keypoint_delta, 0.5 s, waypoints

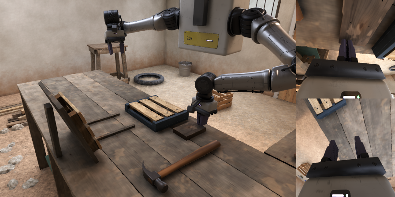R -164 217 1122, 13 94 -31, -92 0 -39, 48. L 226 451 796, 0 100 0, -59 0 81, 3. Base. Camera 493, 0 40 92, 100 1 0

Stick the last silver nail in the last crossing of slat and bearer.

R499500500501500501501500500 L496461505503500497498500505 B501500500
